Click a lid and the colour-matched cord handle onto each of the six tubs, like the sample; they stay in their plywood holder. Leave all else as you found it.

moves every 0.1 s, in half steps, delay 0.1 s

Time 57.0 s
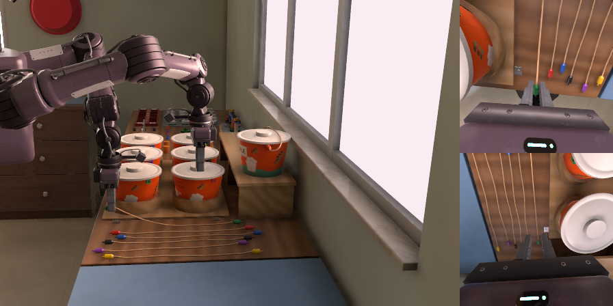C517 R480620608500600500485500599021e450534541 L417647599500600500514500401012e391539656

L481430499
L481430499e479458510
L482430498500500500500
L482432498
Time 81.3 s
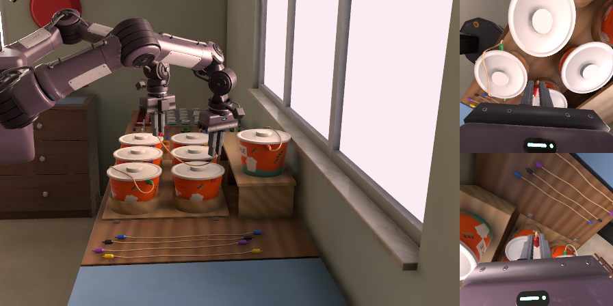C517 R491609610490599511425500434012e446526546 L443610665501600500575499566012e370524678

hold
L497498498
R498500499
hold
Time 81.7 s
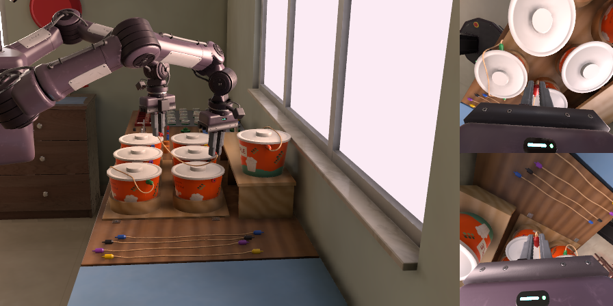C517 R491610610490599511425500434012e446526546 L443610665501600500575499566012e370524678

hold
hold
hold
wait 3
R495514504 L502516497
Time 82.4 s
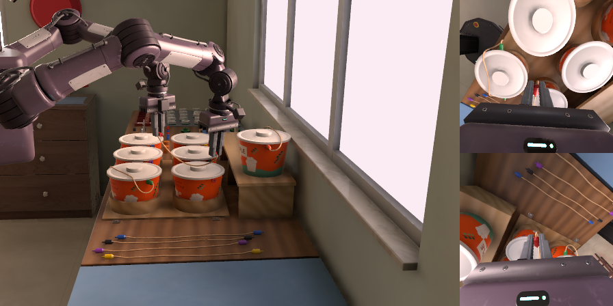C517 R491610610490599511425500434012e446526546 L443610665501600500575499566012e370524678

R495530511498498499500 L508534496502500501500
R498550518e512544525 L514550497
R501560524 L522560500501498503500
R508556532 L534558506
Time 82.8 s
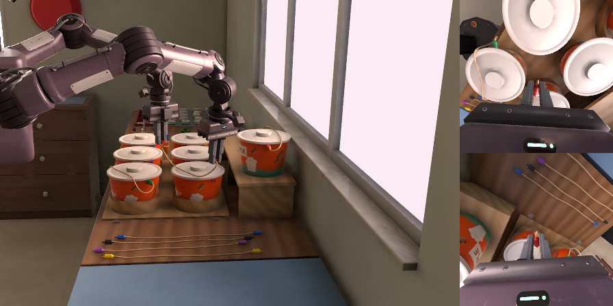C517 R491620614491599510425499434012e448533550 L447620664499600501574500567012e375530676

R517542540499500497500 L539546514
R519536539e490554573 L538536518
R516534534 L534532518
R507536522 L522536510
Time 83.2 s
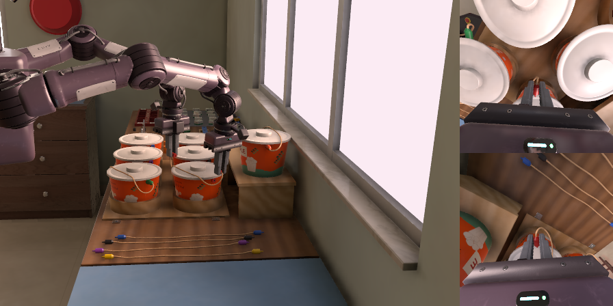C517 R495628622491599509425500434012e447540560 L455629667499600500574501567012e382536671

R501536510 L509538501
R495532504 L502532494
R491524503 L501524491
R490514501 L501512496
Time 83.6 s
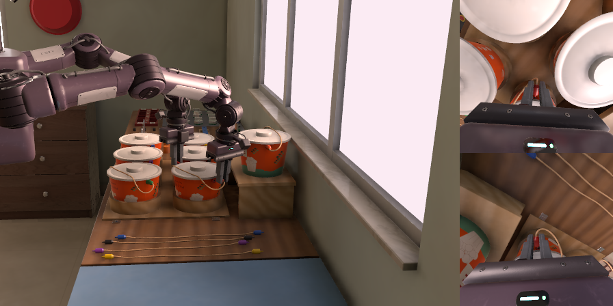C517 R496636625492599510425500434012e446547567 L458636667499600501574500567012e386542668

R494504498 L498504499
hold
hold
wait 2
R493498496 L494498498
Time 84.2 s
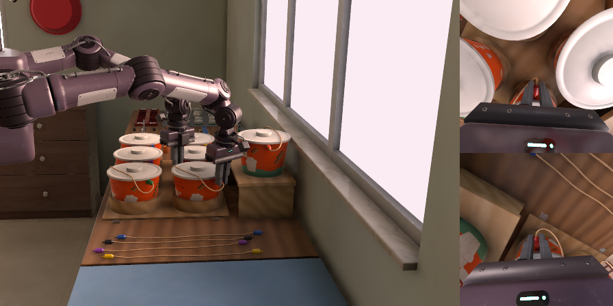C517 R496637625492599510425500433012e446549567 L458638667499600501574500567012e386543668

hold
hold
hold
R492498497 L498496499
R490498501 L501496496
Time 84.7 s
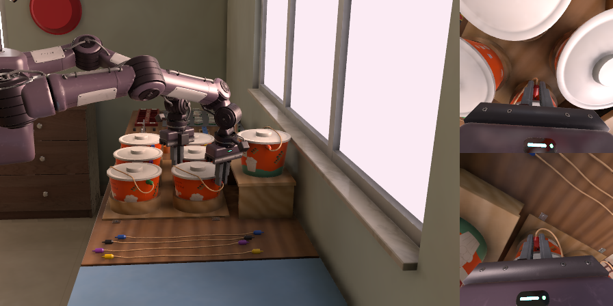C517 R495637625492599510425500433012e446548566 L458638667499600501574500567012e386543668

R490498501 L499496494
R490498501 L499498494
R493498500
L498500496
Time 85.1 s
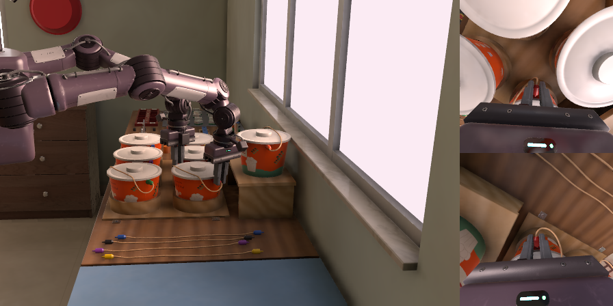C517 R494637626492599510425500434012e446548566 L459637666499600501574500567012e387543667

R494500498
hold
hold
hold
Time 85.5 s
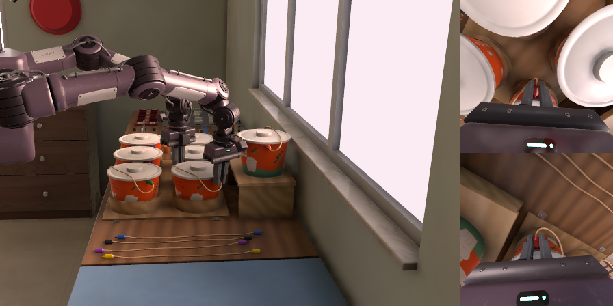C517 R494637626492599509425500434012e446548566 L459637666499600501574500567012e387544667

hold
L497498501
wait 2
L498498496
hold
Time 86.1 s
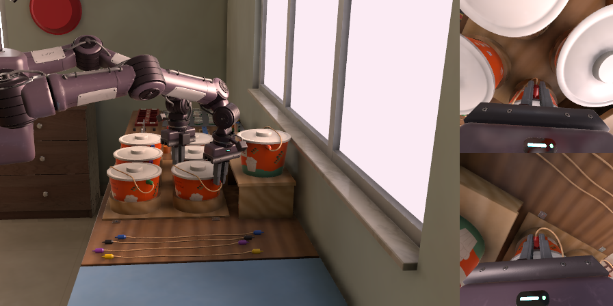C517 R494637626492599509425500434012e446548566 L459637666499600501574500567012e387544667

L499498494
hold
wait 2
L496500499
hold
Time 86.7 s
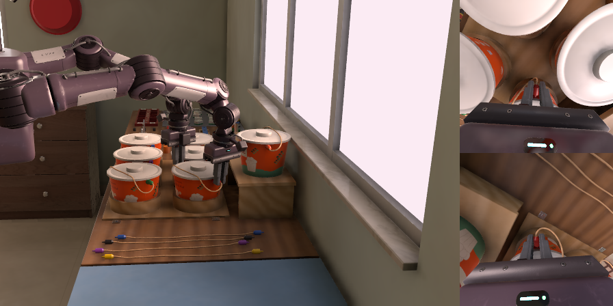C517 R494637626492599509425500434012e446548566 L459637666499600501574500567012e387544666

hold
L499498497
hold
L499498494
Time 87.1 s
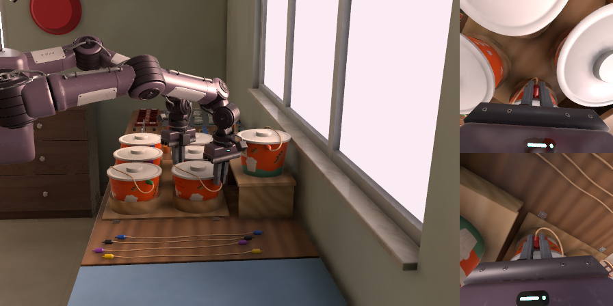C517 R494637626492599509425500434012e446548566 L459637666499600501574500567012e387544666

hold
hold
hold
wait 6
L497498498507502504500
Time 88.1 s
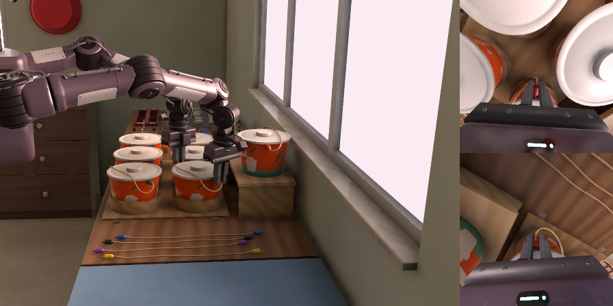C517 R494637626492599509425500434012e446548566 L459637666499600501574500567012e387544666

L497496498511502509500
R493498500 L500496493507500507500
R489498505502498501500 L504498486
R479498517503496502500 L510498478498502496500
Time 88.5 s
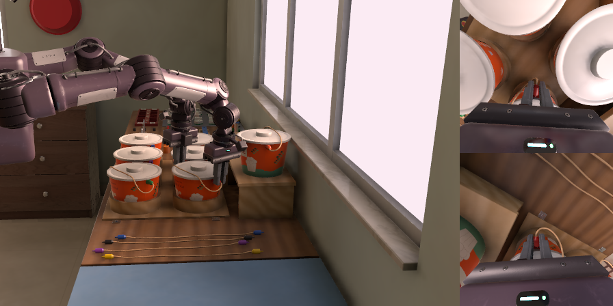C517 R494637626492599509425500434012e446548566 L460637666494600507574500567012e390545660

R471498526504496505500 L516496469494506494500
R471498526506496506500 L514496468
R476498518
R483498508505498503500 L504498486495500497500
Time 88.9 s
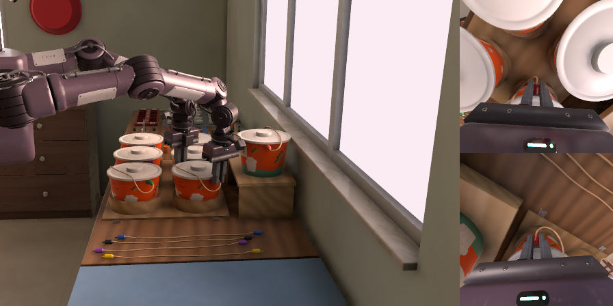C517 R493637627492599509426500433012e446548568 L461637664494600507575500566012e391545658

R490498501503500502500 L499500494497500498500
R493498500 L497500498
R494498498 L497500498498498499500
R494498498500500500500
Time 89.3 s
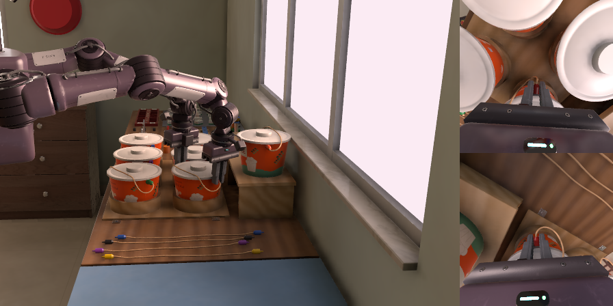C517 R493637627491599510426500433012e446548567 L461637664495600506575500566012e391545659

hold
R494498498500500500510 L498498496498500499510
R494498498500500500508 L498498496498500499508
hold
hold
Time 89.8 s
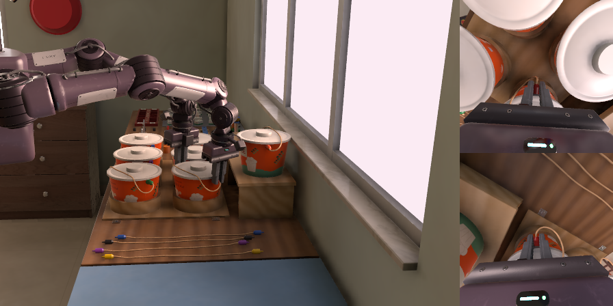C517 R493637627491599510426500433017e446548567 L461637664494600506575500566012e391545658

R498500496
hold
L496500499
R498498496 L493500503
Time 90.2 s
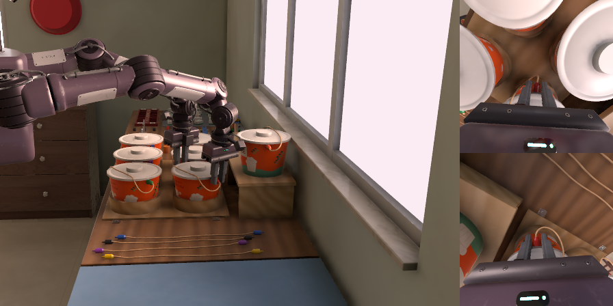C517 R493637627491599510426500433020e446548567 L461637664495600506575500567020e391545658

R499496494 L491496503
R499480494 L491482503
R497462493 L492464502e498476492
R498442492500502500500 L490444501500502500500e496468492
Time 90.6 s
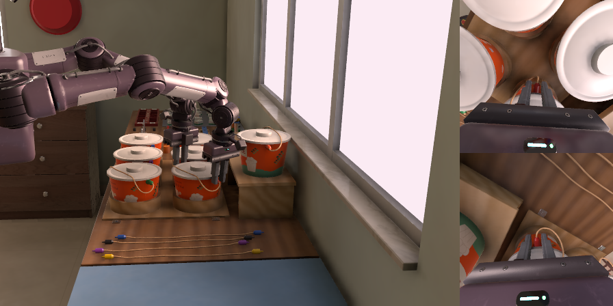C517 R493635627491599510426500433020e446547566 L460635665495600506575500566020e390544660

R501432488500508500500 L486432496500508500500
R506448480500530500500 L476448472500528500500
R511472469498550499500 L463470447500550500500
R514486464498560499500 L459486435498560499500
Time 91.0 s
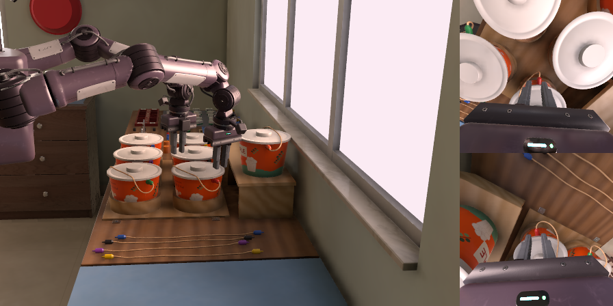C517 R495623625493599511419500441020e446541563 L458623662496600506581500559020e387534661

R514494464497562501500 L462494431498562499500
R514498464497564501500 L462498431497564501500e487472498
R515498467498564499500 L460498430497564501500
R513498466498562499500e505496482 L460498430497562501500
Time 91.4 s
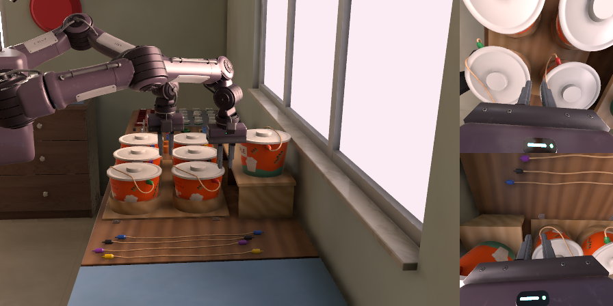C517 R499621617498599511401500485020e450541554 L450621647499600506599500515020e382526664

R513498466497562501500e501494488 L460496430497562501500
R513494466497564501500e502502489 L459496432497562501500
R513496466497564501500e502500494 L461496433497564501500
R513498466497562501500e501500496 L462498431496564502500
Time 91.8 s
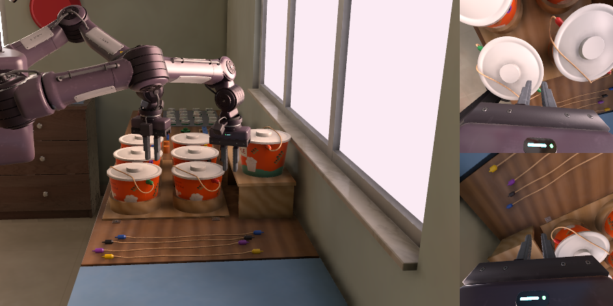C517 R503621610503600509406500533020e451540548 L441621632501600505594500467020e379521662

R513496466499562502500e502504497 L460498430496562502500
R513496466499564502500e500500500 L459496432499562502500
R513496466499564502500e501502503 L459496432499562502500
R513494466499562502500e499500504 L459496432496562502500
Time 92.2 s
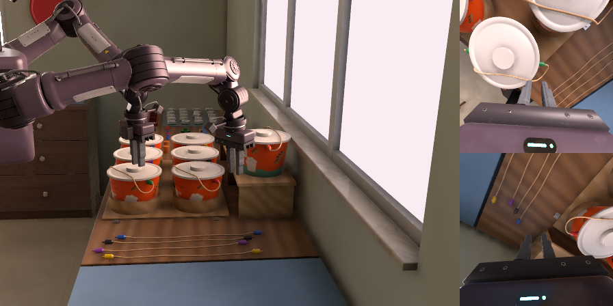C517 R507621602506600506432500573020e451539545 L433621617502600503567501426020e379516658

R513496466499562502500e500500507 L461498433498562503500
R512496467499562502500 L461498433499562502500
R511498469499560502500 L461498436499558502500
R508498474499548502500 L468496447499548502500
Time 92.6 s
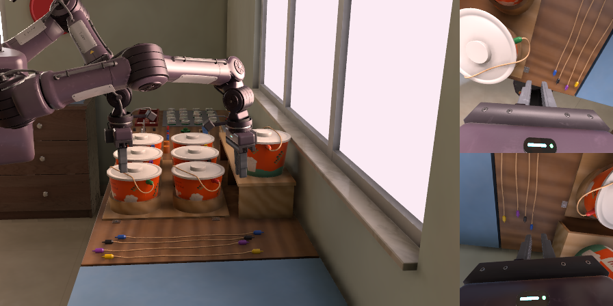C517 R511620594506600502473500596020e451539544 L425620601501600501525501403020e379513650

R505496482500534500500 L476498465499534502500
R501496491500518500500 L485498483500518500500
L493498496
hold
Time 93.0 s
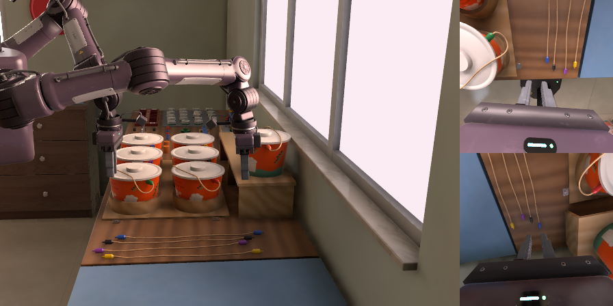C517 R513620590505600500500500600020e452541543 L420620593500600501498501400020e379511645

hold
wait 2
R494498501
L499500502
hold
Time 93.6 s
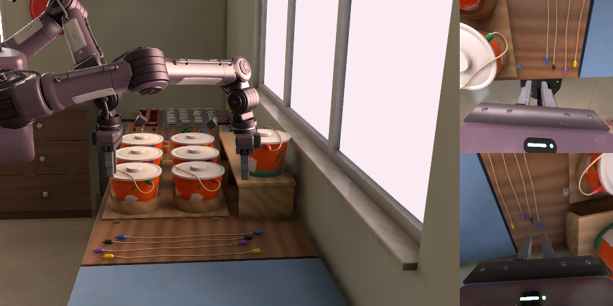C517 R513620590505600500500500600020e452541543 L420620593500600501498501400020e379511645

hold
hold
B498497503
B494487510
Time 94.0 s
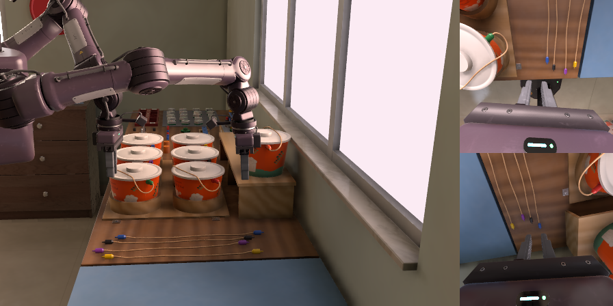C517 R512620590505600500500500600020e452541543 L420620593500600501498501400020e379511645

B488473519
L497498493500500500500 B483461527
L499498490 B481454531
B481455530
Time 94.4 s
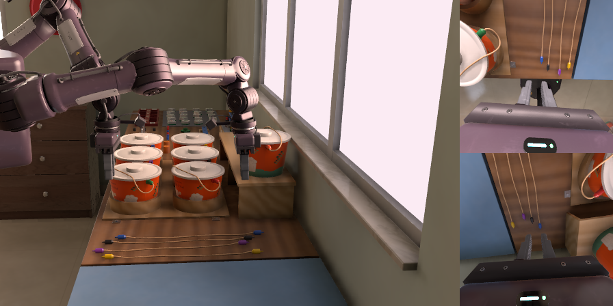C517 R512620589505600500494500600020e454541538 L420620585500600500505500400020e377511636

B483461527
B488473520
B495487510
hold
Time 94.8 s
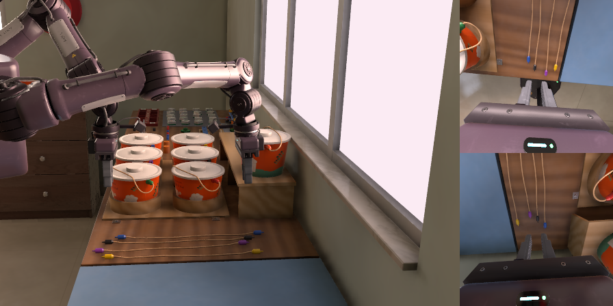C517 R514620583505600501486499599020e460541530 L422620573500600501512501401020e374511621

hold
hold
hold
hold
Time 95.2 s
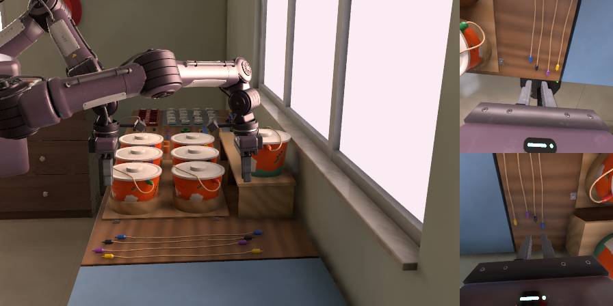C517 R513620586505600500486500599020e460541530 L422620575500600500512500401020e374511621

hold
hold
hold
hold
